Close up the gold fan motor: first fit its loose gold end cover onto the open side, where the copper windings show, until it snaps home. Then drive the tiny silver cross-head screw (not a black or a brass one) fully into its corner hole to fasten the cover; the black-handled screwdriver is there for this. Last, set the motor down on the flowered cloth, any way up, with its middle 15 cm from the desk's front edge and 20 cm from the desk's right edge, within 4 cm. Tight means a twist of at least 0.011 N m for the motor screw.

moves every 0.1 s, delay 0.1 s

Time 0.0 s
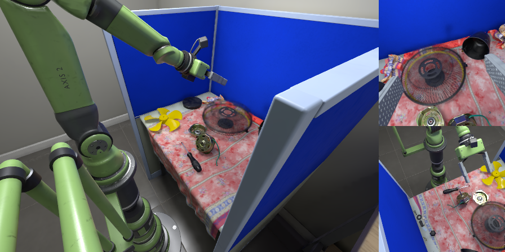C540 R525565398570553548559496419104

hold
R498511499503506503500
R495528497508515507500
R492540496512523512500
R491541495514526514500
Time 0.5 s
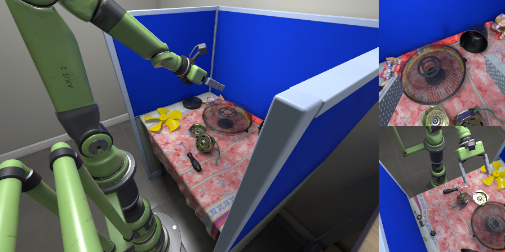C540 R524572398572554543548505412104

R492536495514527514500
R493530495514527514500
R494527496515528514500
R494524496516527514500
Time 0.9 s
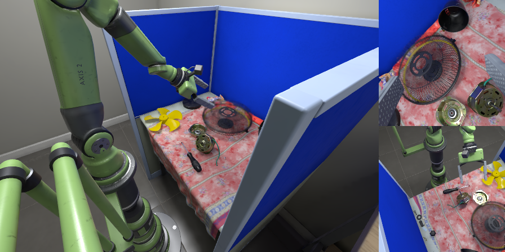C540 R521585396574562527510529405104

R494523496516527514500
R495521496516527513500
R495519498516527513500
R494519498516527513500
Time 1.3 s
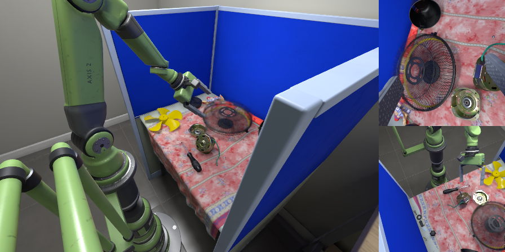C540 R519594394570571514469547417104

R494518498516527513500
R493519498515527512500
R493519498515527512500
R493518498515527512500
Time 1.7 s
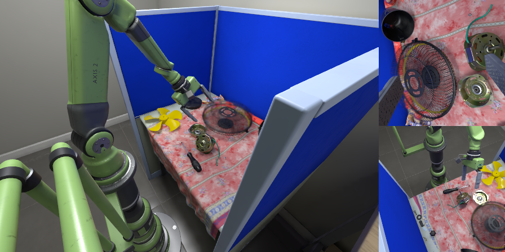C540 R516601393560580506435553446104

R493518498515528513500
R493518499515528513500
R493519499515528514500
R492519500515527514500
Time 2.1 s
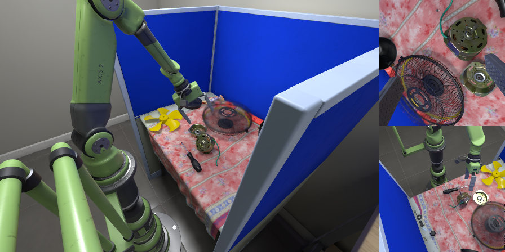C540 R513609393547588502413547486104

R491520500514527514500
R491521501514527514500
R491523501515527515500
R490525502515527515500
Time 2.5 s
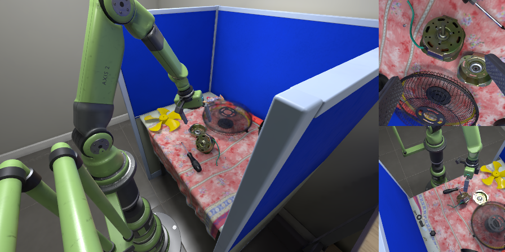C540 R510617393530595506408528527104

R488532502514527514500
R487539502513527513500
R490534501510521509500
R495517500505512504500
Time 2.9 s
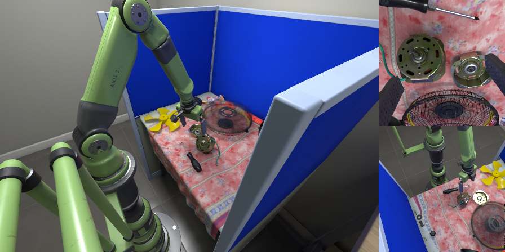C540 R506630394516597516422503562104

hold
hold
hold
R506506497501501497500
R513512494503503494500
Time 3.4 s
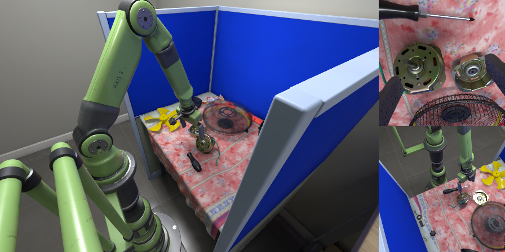C540 R505632394515597517426500567104

R516515492504504492500
R515514493505503491500
R515514494507501490500
R516515494510500490500
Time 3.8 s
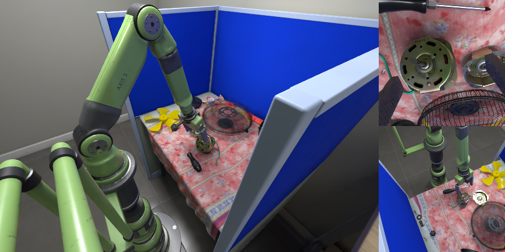C540 R510637391526594521429504570104

R518515494513500490500
R517515495515499491500
R510509498511498494500
hold
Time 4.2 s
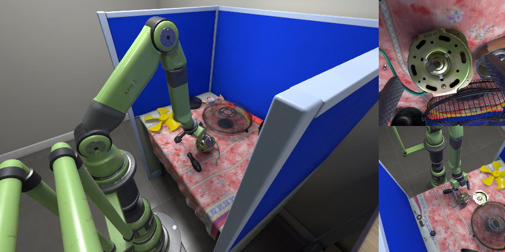C540 R517643389537586535429502570104

hold
hold
R503506503
R505512505
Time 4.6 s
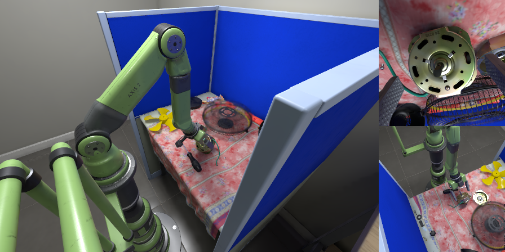C540 R518644389538583540428500569104

R507515507
R507514507
R507514507
R506514507
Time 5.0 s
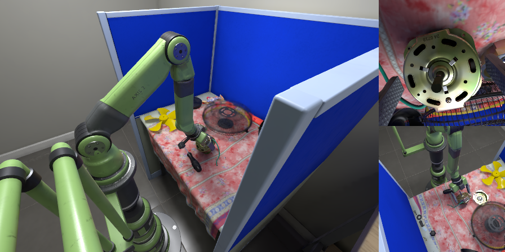C540 R520649392538583540428500569104

R504509505500499500500
R501504502
hold
R500500499500500500460
R500500500500500500460
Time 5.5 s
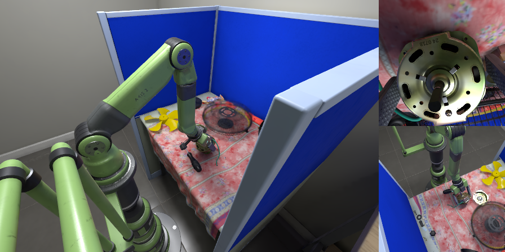C540 R521653393538583540427500569104

R500500500500500500460
R500500500500500500460
R500500500500500500490
R500500500500500500490
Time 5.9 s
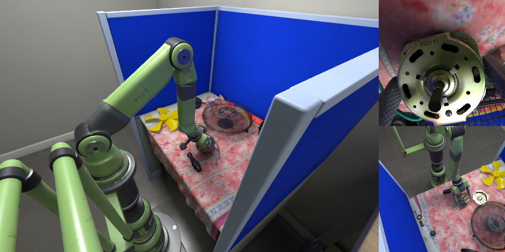C540 R521653393538583540427500569098

R500500500500500500490
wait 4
R497485502498500503500
R494472505495500506500
R494466510491499507500
R494470510488498506500
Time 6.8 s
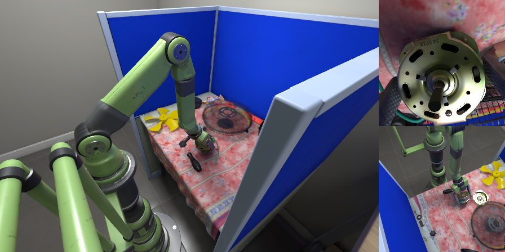C540 R520649394534586537427499569098

R495478511488497505500
R496484511490497504500
R497491513491498503500
R496493515491498504500
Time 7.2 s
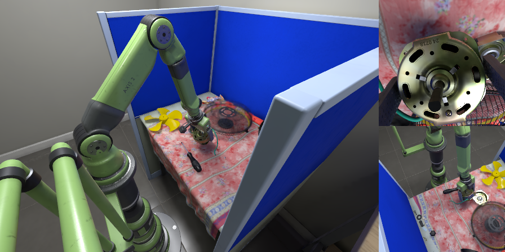C540 R518640398526594523425505566098

R494492522488498506500
R492490529485499506500
R492487536483499505500
R491486539481499505500
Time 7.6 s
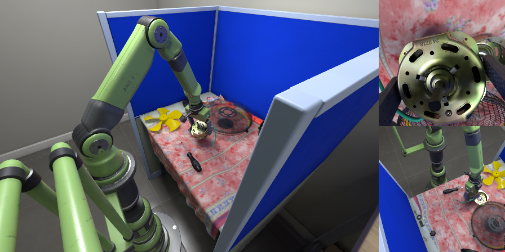C540 R516638406519598507423510563098

R491489539481498505500
R492495535481497505500
R492507525481499505500
R493516516482500506500
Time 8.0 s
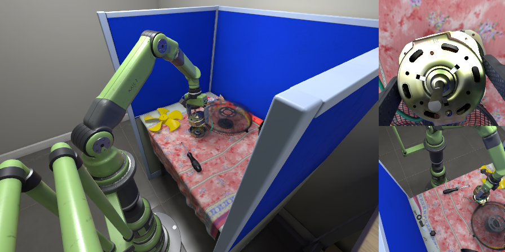C540 R512635420512597481420521557098

R495519507488501504500
R498514503
R500510501500501500500
R500509501
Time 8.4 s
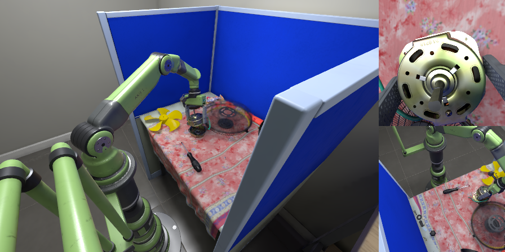C540 R510642424507593465419526553098

R500506500
hold
hold
hold
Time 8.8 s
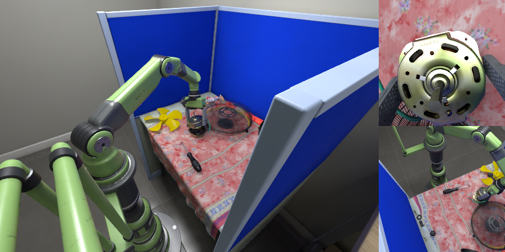C540 R510645424507594465419526553098

hold
R500499501
R500500501
R499501501499500500500
R499500501
hold
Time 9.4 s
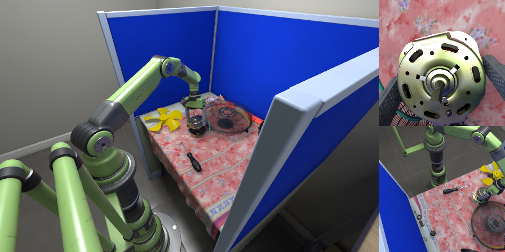C540 R510646424507593465420526553098

R499498501
R498498501500500501500
R498499501501500502500
R500499500502500503500
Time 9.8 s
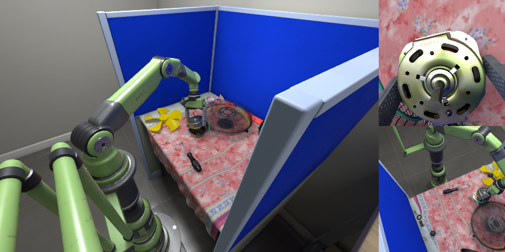C540 R510646425507593465419526553098

R501499499503500503500
hold
R500499500501500501500
hold
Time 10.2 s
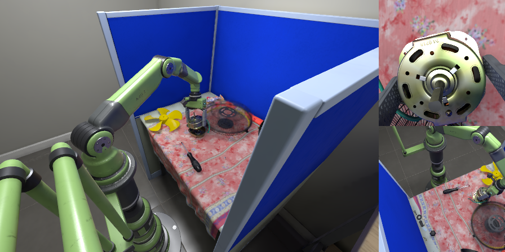C540 R510646425503595468419521554098

hold
R499499500498500499500
R499498500497500497500
R499499499
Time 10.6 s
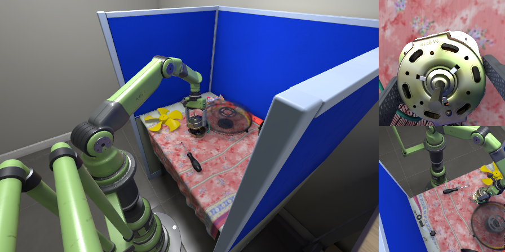C540 R509646425504594467419522554098

R500499499498500497500
R500499499
hold
hold
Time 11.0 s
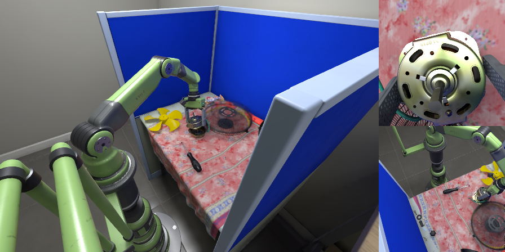C540 R509646424507593465420526553098

R500499501
hold
hold
R499499500
hold
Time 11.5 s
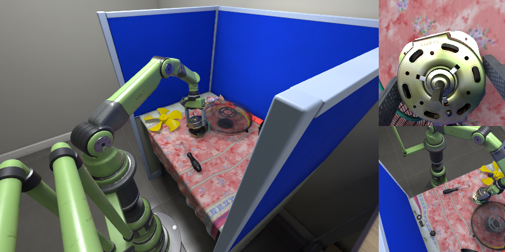C540 R509646425507593465420526553098

hold
hold
R501498499503500504500
R503498497506500508500
R506497496507500511500
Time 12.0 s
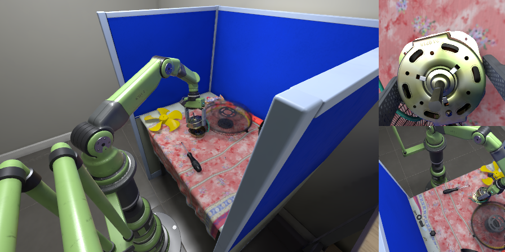C540 R509646425506594466419525553098

R505498496507500511500
R505498497506500509500
R503499498505500507500
R502499499
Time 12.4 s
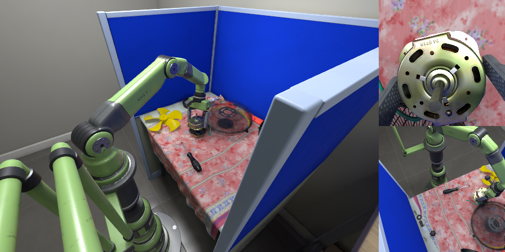C540 R511646423492597475417508555098

hold
hold
R500496501499500498500
R499494501497500496500
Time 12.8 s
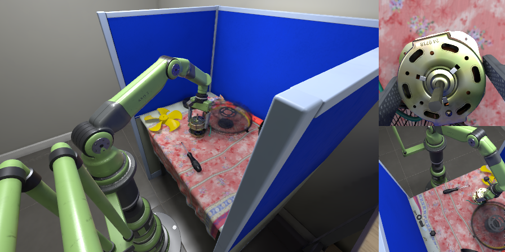C540 R512646423489597477417504555098

R498494502495500493500
R497495503493500490500
R496497503492500489500
R496498503493500489500
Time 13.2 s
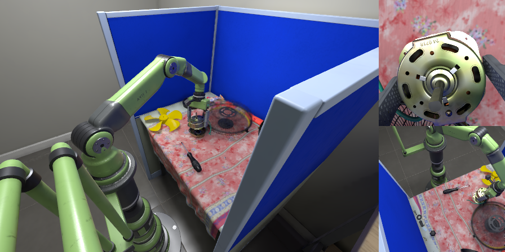C540 R511645424498596472417514555098

R498498502495500493500
R499497501
hold
hold
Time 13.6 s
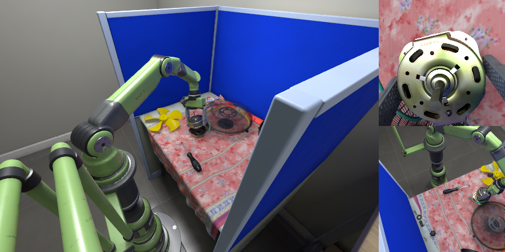C540 R510645424508593465420527553098

hold
R498499501497500496500
R497500501495500493500
R496501501494500493500
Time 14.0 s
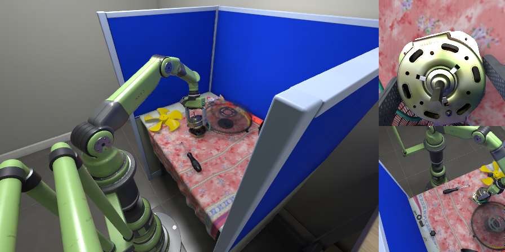C540 R510645424510592463420530553098

R498501500496500495500
R498501501
R499501500
hold
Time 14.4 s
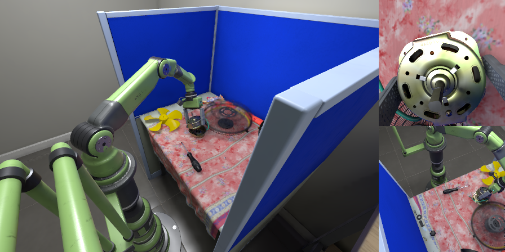C540 R509646424516590459422537551098

hold
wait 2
R499497501500500501500
hold
R499497501501500502500
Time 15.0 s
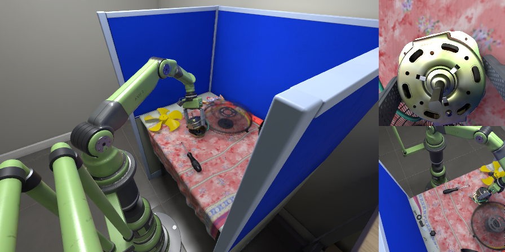C540 R509646424515590459422536551098

R500498500502500503500
R500498500503500504500
R500497500503500505500
R500497500503500505500
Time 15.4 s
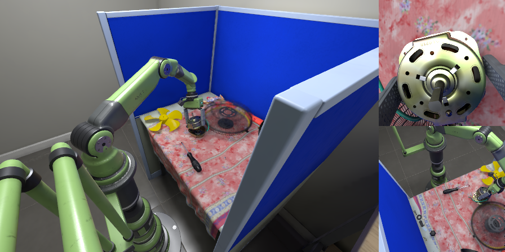C540 R509646424512592462421532552098

R501497500
R501498500501500501500
R500497500
hold
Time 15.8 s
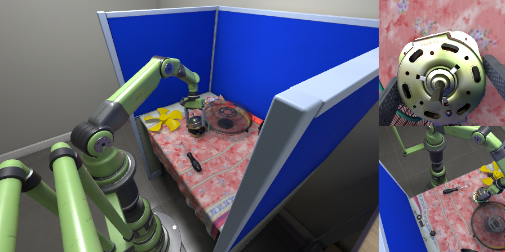C540 R509646424507593465419526553098

hold
hold
R499498501498500497500
R498498502496500495500
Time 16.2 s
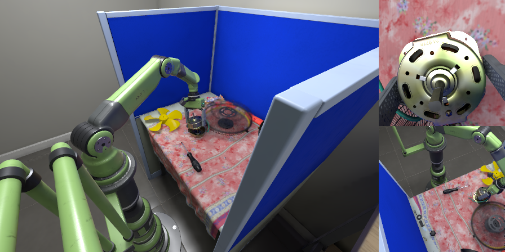C540 R509646424507593465419526553098

R496498502496500495500
R497498501498500496500
R498497501499500498500
hold
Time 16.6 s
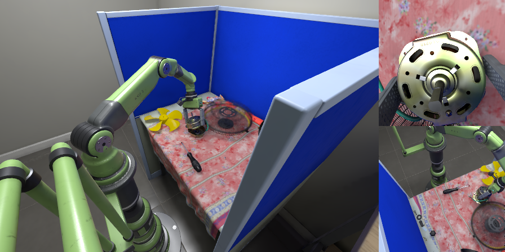C540 R508646425513591461421534552098

hold
hold
R501498499500500501500
R502498498501500501500
R503498498501500502500
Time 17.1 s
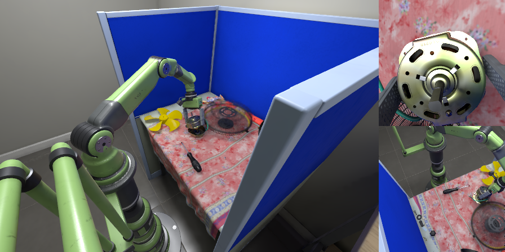C540 R508646425513591461421533552098

R502498499501500502500
R500498500501500502500
R499498500501500502500
R499498500502500503500
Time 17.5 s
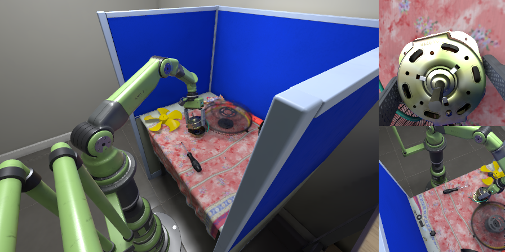C540 R509646424510592463420530552098

R500498500502500504500
R500498500503500505500
R500498500504500505500
R500498500505500507500
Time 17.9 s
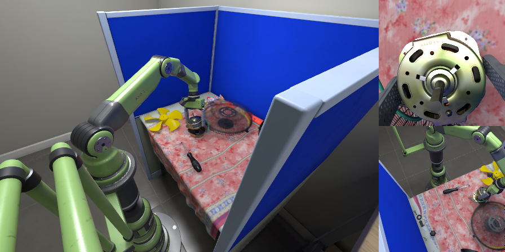C540 R509646424506594466419524553098

R501498499505500508500
R501498499505500509500
R501498499505500508500
R501498500504500505500
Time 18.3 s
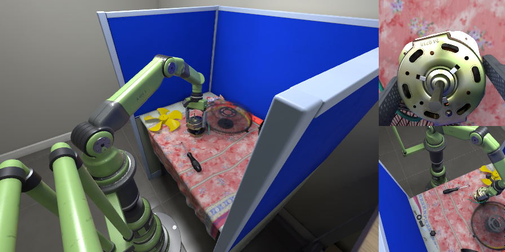C540 R509646424496596472417512554098

R501498500
hold
hold
R501499501502500504500
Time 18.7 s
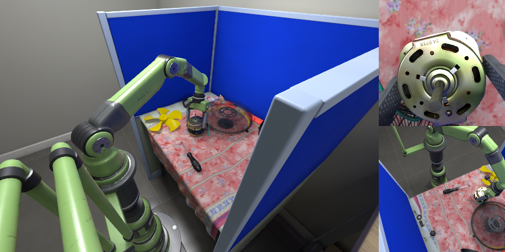C540 R509647424492597476417507555098

R501500503504500506500
R499501507503500505500
R495500511
R493500514500500501500
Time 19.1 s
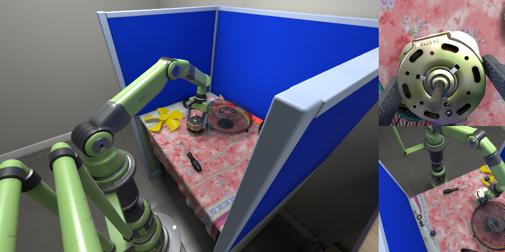C540 R509647426486597479416500555098

R492500514
R492499514
R492499513
R495498510
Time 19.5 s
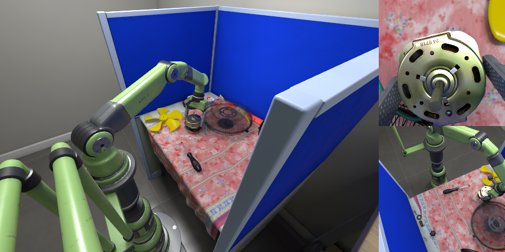C540 R506648431486597479416500555098

R496499507501500499500
R497497502505500497500
R497495498510500494500
R497492494512500492500
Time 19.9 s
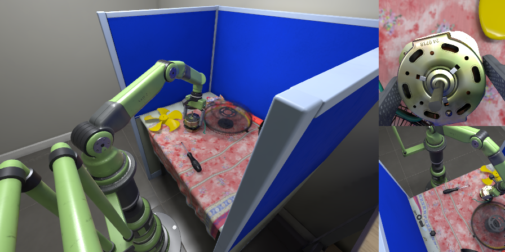C540 R504648433490598485416499555098

R496492493513500491500
R495492493512500492500
R495493493512500492500
R496493493512500491500
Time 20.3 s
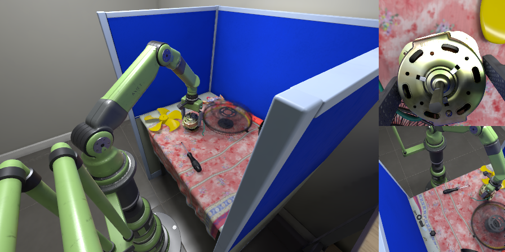C540 R503647430500600501416499555098

R496493493513500491500
R495494493513500491500
R495495492512500492500
R495495493512500492500
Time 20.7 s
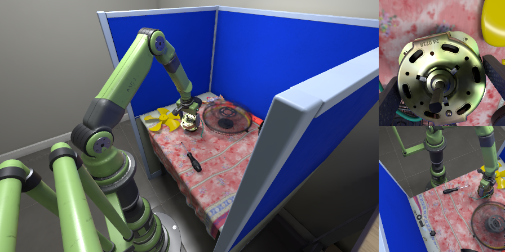C540 R501645428512598518417500555098

R495495493512500491500
R496496493512500491500
R495497493513499491500
R495498493513499491500
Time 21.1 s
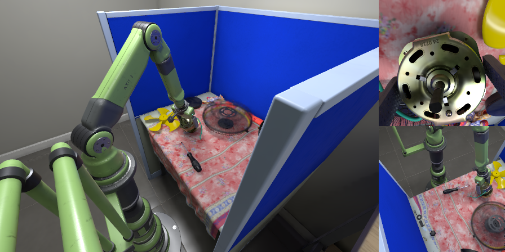C540 R499645425522592533417500555098

R495498492513500491500
R495499493512500491500
R495499493513500491500
R495500493513499491500
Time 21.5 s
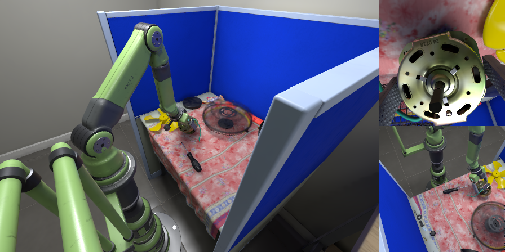C540 R497645422533581549417500555098

R495500493512500492500
R495501493510500493500
R494501494507499495500
R494502493504499497500
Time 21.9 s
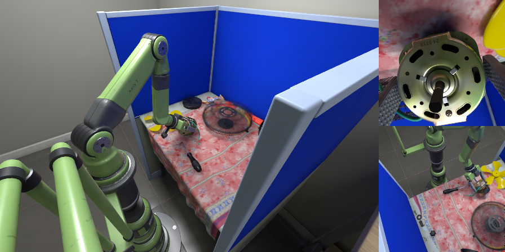C540 R495646419540569560417500556098

R495502493
R495504493
R495504494
R495505494
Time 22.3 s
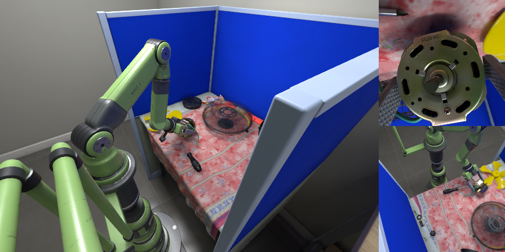C540 R493648416541567561417501555098

R496505494
R496504494
R496504494
hold
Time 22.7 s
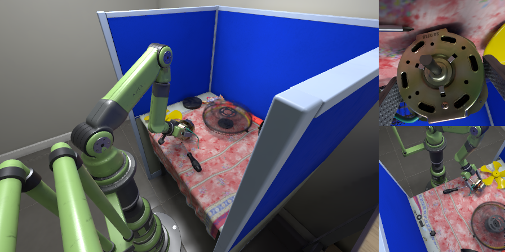C540 R492650414541567561417501555098

hold
hold
R499503499499500501510
hold
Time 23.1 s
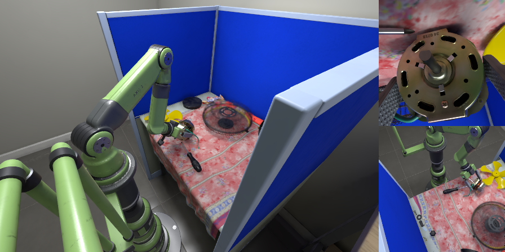C540 R491650413541567562417501555098

hold
R500501500500500500500
R500500500499500500500
R498497497496500503500
